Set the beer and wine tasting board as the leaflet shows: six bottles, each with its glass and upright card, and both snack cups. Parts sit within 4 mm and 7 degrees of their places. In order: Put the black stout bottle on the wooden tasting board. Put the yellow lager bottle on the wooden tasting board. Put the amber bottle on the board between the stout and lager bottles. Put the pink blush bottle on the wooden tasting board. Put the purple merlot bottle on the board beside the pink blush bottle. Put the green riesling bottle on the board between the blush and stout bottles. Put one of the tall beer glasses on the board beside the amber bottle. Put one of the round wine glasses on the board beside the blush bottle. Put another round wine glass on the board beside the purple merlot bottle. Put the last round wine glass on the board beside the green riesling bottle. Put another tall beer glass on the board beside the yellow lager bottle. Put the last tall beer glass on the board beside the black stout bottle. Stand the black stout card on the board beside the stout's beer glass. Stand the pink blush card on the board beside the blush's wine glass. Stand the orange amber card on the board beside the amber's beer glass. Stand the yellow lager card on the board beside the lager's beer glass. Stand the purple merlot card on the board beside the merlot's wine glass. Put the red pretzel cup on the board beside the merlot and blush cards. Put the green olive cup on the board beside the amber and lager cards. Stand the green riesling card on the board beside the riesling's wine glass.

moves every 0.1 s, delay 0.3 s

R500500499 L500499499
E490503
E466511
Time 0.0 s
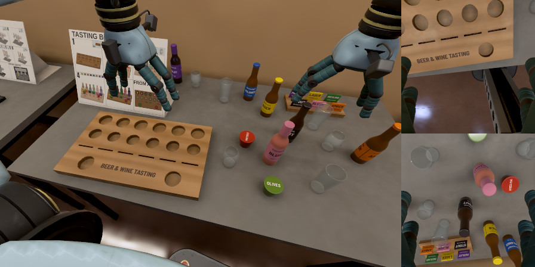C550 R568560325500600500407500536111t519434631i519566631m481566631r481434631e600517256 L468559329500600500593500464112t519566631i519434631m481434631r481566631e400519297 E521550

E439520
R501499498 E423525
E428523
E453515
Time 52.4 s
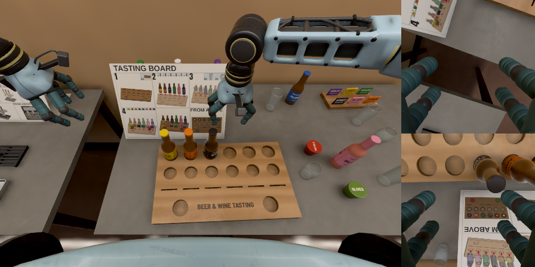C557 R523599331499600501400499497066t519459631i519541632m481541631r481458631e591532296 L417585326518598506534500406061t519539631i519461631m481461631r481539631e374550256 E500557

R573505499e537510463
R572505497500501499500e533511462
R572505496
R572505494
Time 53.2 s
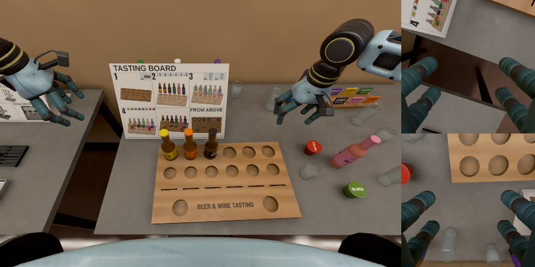C557 R570601332499600501400499498066t519459631i519541632m481541631r481459631e618539271 L417585326518598506534500406061t519539631i519461631m481461631r481539631e374550256 E500557

R571504485500501499500
R570505483
R570505483
R570506483500501498500
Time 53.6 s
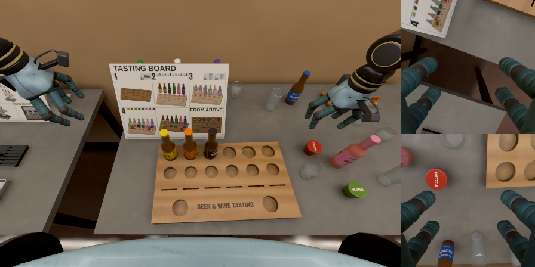C557 R594602329499600500400499499066t519459631i519541632m481541631r481459631e624544258 L417585326518598506534500406061t519539631i519461631m481461631r481539631e374550256 E500557

R566507484
R554510486
R540510489
R523507493
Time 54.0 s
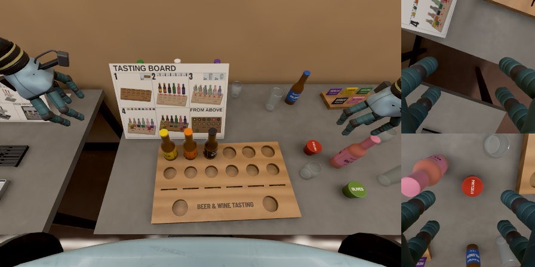C557 R617604324498600501400498499066t519459631i519541632m481541631r481459631e626548247 L417585326518598506534500406061t519539631i519461631m481461631r481539631e374550256 E500557

hold
hold
hold
hold
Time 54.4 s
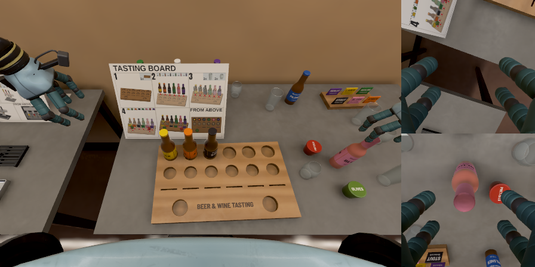C557 R632607321499600500400499500066t519459631i519541632m481541631r481459631e627549244 L417585327518598506534500406061t519539631i519461631m481461631r481539631e374550257 E500557

hold
hold
R499500499
R498500499
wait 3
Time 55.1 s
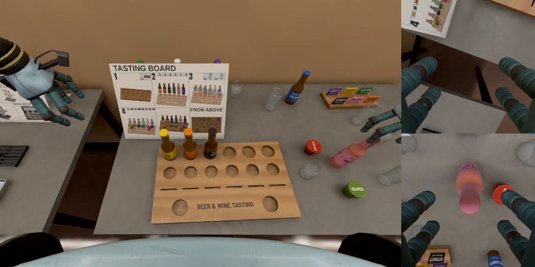C557 R633607320500600500400500500066t519459631i519541632m481541631r481459631e627549243 L417585327518598506534500406061t519539631i519461631m481461631r481539631e374550256 E500557

R499509499t500502500i500498500m500498500r500502500
R499520499t500505500i500496500m500495500r500504500
R499531499499500500500r500504500
R499538498t500505500i500496500m500495500r500504500
R499541498t500505500i500495500m500495500r500505500
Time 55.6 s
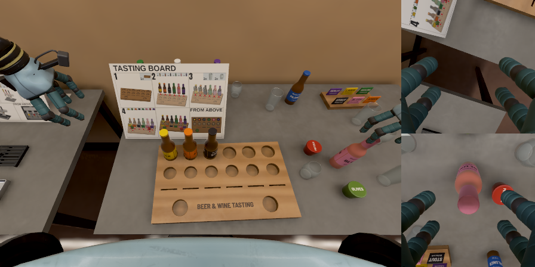C557 R633608320500600500400500500066t519459631i519541632m481541631r481459631e627549244 L417585327518598506534500406061t519539631i519461631m481461631r481539631e374550256 E500557

R499541498t500505500m500495500r500505500
R499536498t500505500i500495500m500495500r500505500
R500529498t500505500i500495500m500495500r500505500
R500517499t500505500i500495500m500495500r500505500
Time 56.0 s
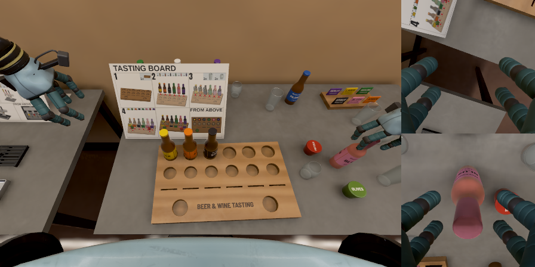C557 R632620320500600499400500500055t519465631i519537632m481536631r481464631e627550246 L417585327518598506534500406061t519539631i519461631m481461631r481539631e374550256 E500557

Rt500505500i500495500m500495500r500506500
Rt500505500i500494500m500494500r500506500
Rt500505500i500494500m500494500r500506500
Rt499500500i500494500m500494500r500506500
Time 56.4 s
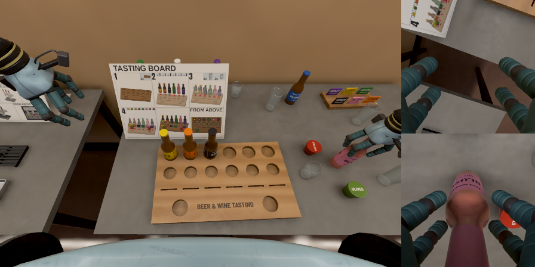C557 R632631320500600499400500500044t519471631i519531632m481531631r481469631e626551248 L417585326518598506534500406061t519539631i519461631m481461631r481539631e374550256 E500557

Rt500499500i500494500m500499500r500501500
Rt500503499i500495499m500495499r500505499
Rt500511497i500489496m500487496r500514496
R499494499t500514496i500484494m500482494r500520493
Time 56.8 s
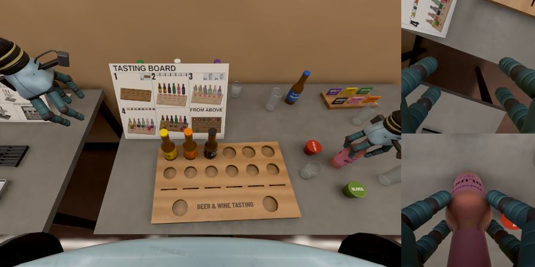C557 R632631320500600499400500500034t519475631i519526632m481526632r481474632e626551248 L417585326518598506534500406061t519539631i519461631m481461631r481539631e374550256 E500557

R497482500i500483494m500482494
R489470503t500512497i500482494m500481494r500519494
R476461508t500513496i500479493m500478492r500521493
R462461514t500515495i500477491m500476491r500523491
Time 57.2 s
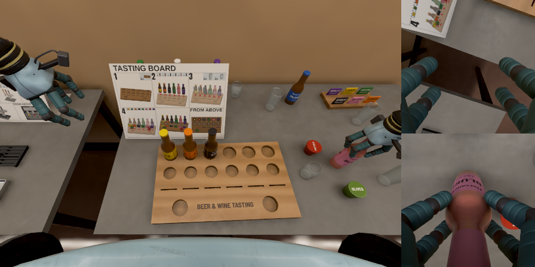C557 R632631320500600499400500500031t519477631i519524631m481525631r481476631e626551248 L417585326518598506534500406061t519539631i519461631m481461631r481539631e374550256 E500557

R450469519500499500500
R443481522
R439491523500499501500
R438497520500499501500
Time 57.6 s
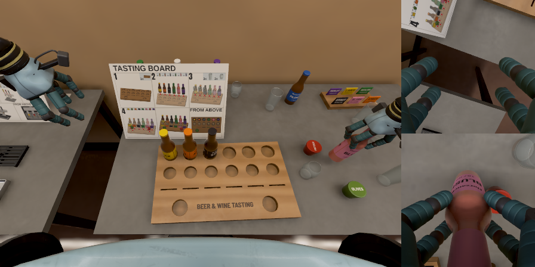C557 R624619324500600500400500500029t519478630i519523631m481524631r481476631e626550248 L417585326518598506534500406061t519539631i519461631m481461631r481539631e374550257 E500557

R436499517e488495534
R435500512e488495533
R435499508e487494532
R434500503501499501500e485495532
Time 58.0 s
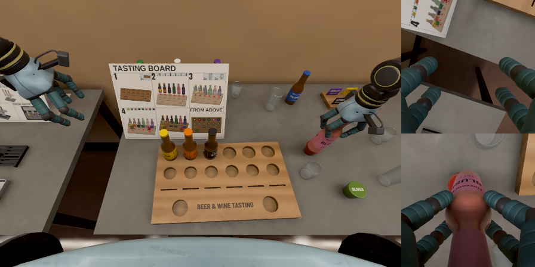C557 R604617331500600499400500499029t519478630i519523631m481524631r481476631e624548257 L417585326518598506534500406061t519539631i519461631m481461631r481539631e374550256 E500557

R434500499
R435500494500498501500
R435500491
R436501489
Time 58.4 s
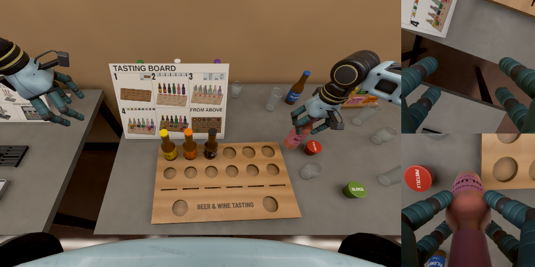C557 R585617334500600499400500499029t519478630i519523631m481524631r481477631e620547268 L417585326518598506534500406061t519539631i519461631m481461631r481539631e374550256 E500557

R437503488
R446505489e477499528
R459509491
R475509493
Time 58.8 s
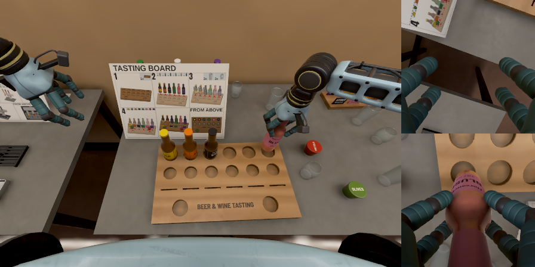C557 R560618331500600499400500497029t519478630i519523631m481524631r481477631e614546278 L417585326518598506534500406061t519539631i519461631m481461631r481539631e374550256 E500557

R489506496
hold
hold
hold
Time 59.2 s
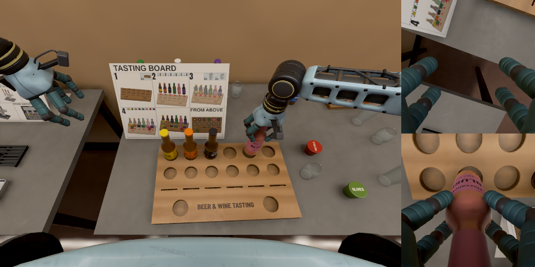C557 R547621329500600499400500497029t519478630i519523631m481524631r481477631e608546286 L417585326518598506534500406061t519539631i519461631m481461631r481539631e374550256 E500557

hold
hold
hold
hold
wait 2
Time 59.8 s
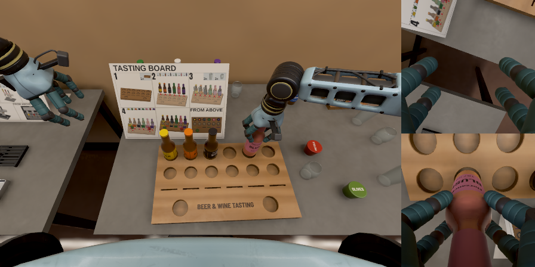C557 R547622329499600499400499497029t519478630i519523631m481524631r481477631e607547286 L417585326518598506534500406061t519539631i519461631m481461631r481539631e374550256 E500557

R501499498
R501501497
R501508497
R501514498
R501515499
R500512499
R500506499
hold
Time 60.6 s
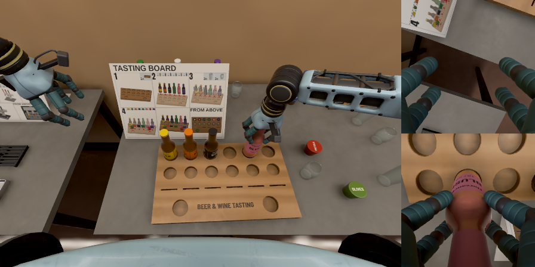C557 R547624328500600499400500497029t519478630i519523631m481524631r481477631e608548286 L417585326518598506534500406061t519539631i519461631m481461631r481539631e374550256 E500557

hold
hold
R500499498t499511497i501482494m501481494r501517494 L500490498
Rt500504499i500494498m500494498r500506498 L500481498
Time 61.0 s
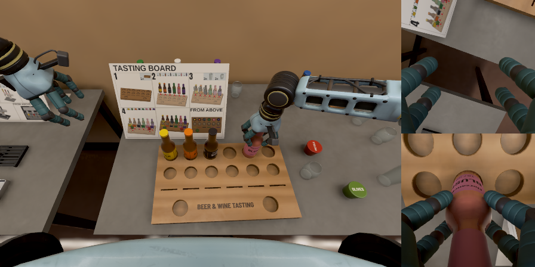C557 R547628328500600499400500497029t519478630i519523631m481524631r481477631e607549287 L417585326518598506534500406061t519539631i519461631m481461631r481539631e374550256 E500557

R501498499t500499500i500501500m500501500r500499500 L501473498
R501496499t500497500i500503500m500503500r500497500 L501472499
R501486499t500495500i500505500m500505500r500495500 L501479499
R500475499t500482500i500517500m500517500r500483500
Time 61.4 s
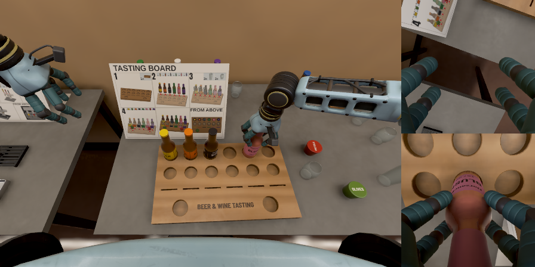C557 R547628328500600499400500497031t519477631i519524631m481525631r481476631e607549287 L417581326518598506534500406061t519539631i519461631m481461631r481539631e374549256 E500557

R501464499500504500500
R501459498499510500500t499488500i500512500m500511500r500489500
R504459499498516500500t499497500e504484495
R507461499498519500500i500501500e503484495
